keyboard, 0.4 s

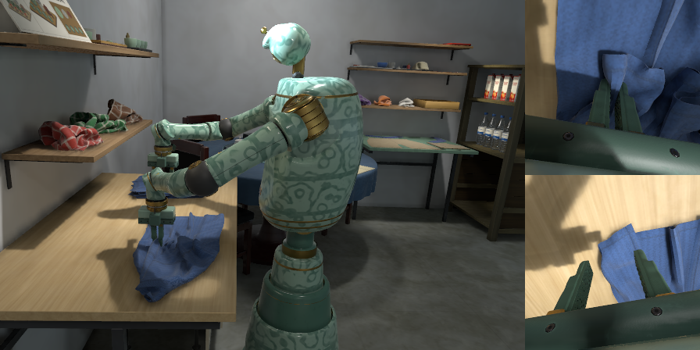R -370 463 1515, -1 100 -1, 100 1 4, 52. L -318 574 1214, 0 100 0, 100 0 5, 8. Base. Camera 1397, 1 26 97, 100 -5 0

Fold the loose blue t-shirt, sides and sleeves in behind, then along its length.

L> a2 r17 s3 x2
